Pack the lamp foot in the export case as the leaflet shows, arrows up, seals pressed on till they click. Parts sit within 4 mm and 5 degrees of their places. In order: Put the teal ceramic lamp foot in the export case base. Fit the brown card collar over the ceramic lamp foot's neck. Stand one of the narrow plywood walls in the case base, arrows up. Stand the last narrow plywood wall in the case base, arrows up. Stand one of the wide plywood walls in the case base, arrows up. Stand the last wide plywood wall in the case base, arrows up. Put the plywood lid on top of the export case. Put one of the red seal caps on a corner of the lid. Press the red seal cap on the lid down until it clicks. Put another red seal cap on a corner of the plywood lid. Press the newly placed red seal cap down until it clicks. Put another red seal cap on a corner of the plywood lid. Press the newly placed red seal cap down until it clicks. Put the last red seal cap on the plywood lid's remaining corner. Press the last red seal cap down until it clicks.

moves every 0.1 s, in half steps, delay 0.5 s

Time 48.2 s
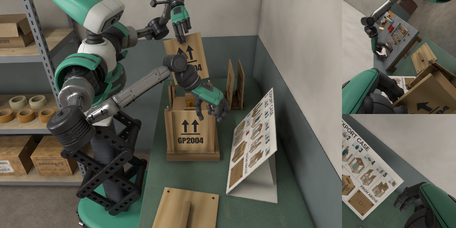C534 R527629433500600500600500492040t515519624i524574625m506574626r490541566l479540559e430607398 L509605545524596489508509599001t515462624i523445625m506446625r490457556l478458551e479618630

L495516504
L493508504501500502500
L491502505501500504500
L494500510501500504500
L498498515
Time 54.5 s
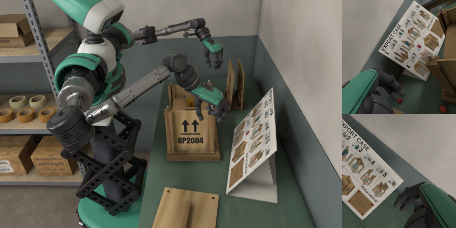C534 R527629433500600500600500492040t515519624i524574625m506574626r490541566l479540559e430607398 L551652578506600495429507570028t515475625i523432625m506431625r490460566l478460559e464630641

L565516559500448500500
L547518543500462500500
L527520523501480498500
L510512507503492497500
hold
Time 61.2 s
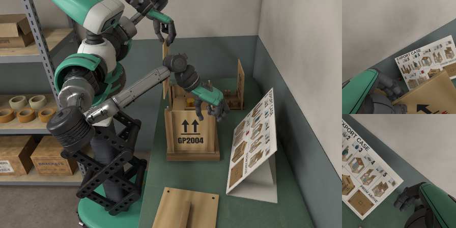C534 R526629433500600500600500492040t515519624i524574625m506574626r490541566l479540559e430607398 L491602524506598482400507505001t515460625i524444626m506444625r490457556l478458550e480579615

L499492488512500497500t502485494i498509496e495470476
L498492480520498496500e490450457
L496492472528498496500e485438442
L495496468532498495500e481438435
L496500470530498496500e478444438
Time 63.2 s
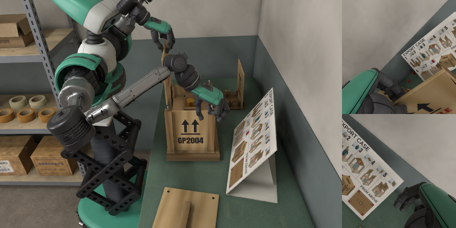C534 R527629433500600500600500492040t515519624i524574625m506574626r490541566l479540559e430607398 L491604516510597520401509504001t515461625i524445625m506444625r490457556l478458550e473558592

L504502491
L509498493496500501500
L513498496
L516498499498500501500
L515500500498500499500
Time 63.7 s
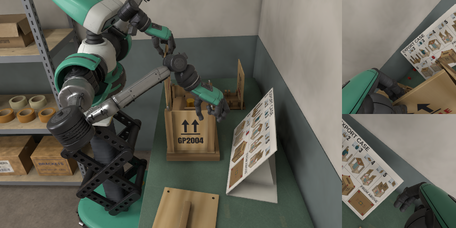C534 R527629433500600500600500492040t515519624i524574625m506574626r490541566l479540559e430607398 L491609514510597521400509503001t515461625i524445625m506444625r490457556l478458550e473557591

L500502506494500500500
L485506513490500501500
L482506518488500501500t504484494i498508497m500508496
L487506518488500501500
L493504510
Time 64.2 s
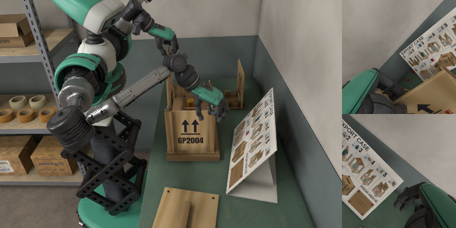C534 R527629433500600500600500492040t515519624i524574625m506574626r490541566l479540559e430607398 L494609513509598518400509503001t515461625i524445625m506444626r490457556l478458550e474559591

hold
hold
hold
hold
L501502502500502500500
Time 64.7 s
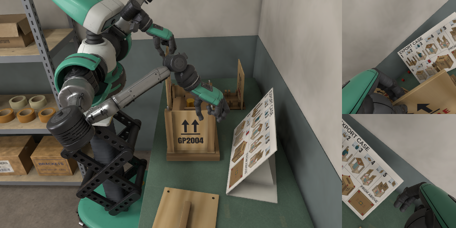C534 R526629434500600500600500492040t515519624i524574625m506574626r490541566l479540559e430607398 L491611517508599509400508502001t516461625i524445625m507444625r490457556l478458550e474560598

L505506503500506500500
L504508501
L500508500
L498506501
L500504500
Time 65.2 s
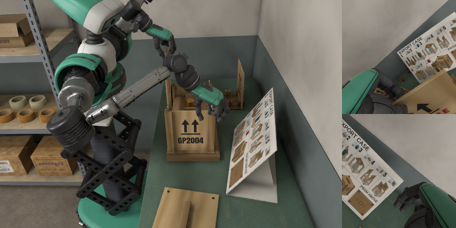C534 R526629433500600500600500492040t515519624i524574625m506574626r490541566l479540559e430607398 L491611516508599509400508503001t516461625i524445625m507444625r490457556l478458550e474561598

L500502500
hold
hold
hold
L501508512494500500500
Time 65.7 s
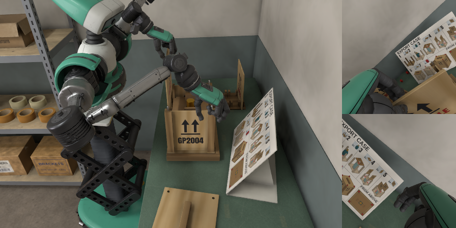C534 R527629433500600500600500492040t515519624i524574625m506574626r490541566l479540559e430607398 L492613517508599509400508505001t516461625i524445625m507444625r490457556l478458550e475562599

L502522522490500501500
L502542522490500503500e503518532
L502562514492500502500
L500580506
L500592500
L499598498e526520474
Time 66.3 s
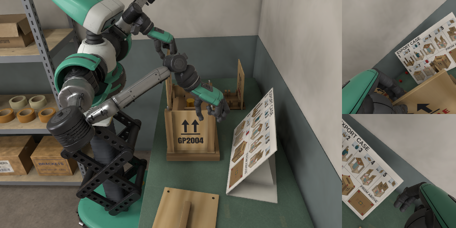C534 R526629433500600500600500492040t515519624i524574625m506574626r490541566l479540559e430607398 L492616519508600505400508505001t516461625i524445625m507444625r490457556l478458550e475564603

L500600500
L501600502
L501596502
L500578500e524526466
L502558499e515518471
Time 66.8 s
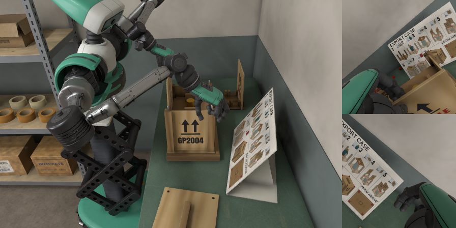C534 R526629433500600500600500492040t515519624i524574625m506574626r490541566l479540559e430607398 L492638520507600502400507505001t516461625i524445625m507444625r490457556l478458550e481570602

L500540500
L501528502
L501514502t502483494i498507497m499506497
hold
hold
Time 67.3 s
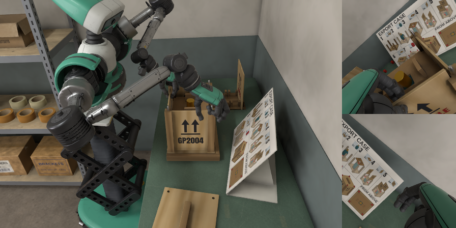C534 R527629433500600500600500492040t515519624i524574625m506574626r490541566l479540559e430607398 L492661520507600502400507505001t516461625i524445625m507445625r490457556l478458550e488577594

hold
L502500501t501492498i499504499m500503499
Lt501500500i501500500m501500500
L501498502t500501500i500499500m500499500
L501492502t500501500i500498500m500498500
L500474500t500501500i499498500m499498500
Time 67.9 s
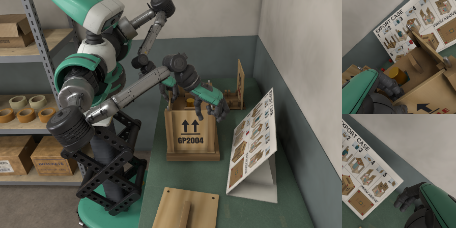C534 R526629433500600500600500492040t515519624i524574625m506574626r490541566l479540559e430607398 L492665520507600501400507505002t515462625i523445625m507444625r490457556l478458550e489579592

L503456503t500502499i500497500m500497500
L522442519t500509499i500491500m500492500r500502503l500501503
L544436537t500513498i501489500m500489500r500501503e464482579
L563446553t500510499i500492500m500492500r500502507l501502506e459494591
L573458560t500504500i500496500r500500504l501501503e462510592
L579474565r500501503e464524585
L579484567r500500502l500500502e464528579
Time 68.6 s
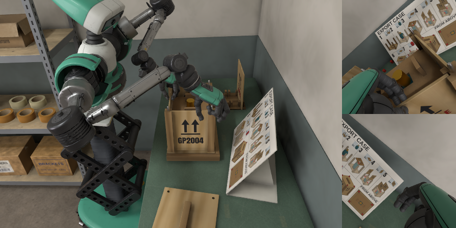C534 R527629433500600500600500492040t515519624i524574625m506574626r490541566l479540559e430607398 L493658521507600502400507505009t515465625i523442625m507441625r490457556l478458550e486576599

L579494567500500500500e469534565
L581498566r500500502e470530556
L581506566499502498500r500500502l500500502e474532547
L581510566e478532540
L582512568r500501501e483530530
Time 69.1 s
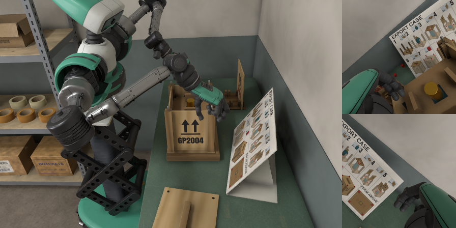C534 R526629433500600500600500492040t515519624i524574625m506574626r490541566l479540559e430607398 L512647537507600502400507504028t515475624i523432625m507432625r490459562l479460556e476579622

L582514568r500501501l501500501e488524522
L581514566498500501500e490520517
L579512567e496518509
L579512567499500498500e503516503
L581512566e508510498
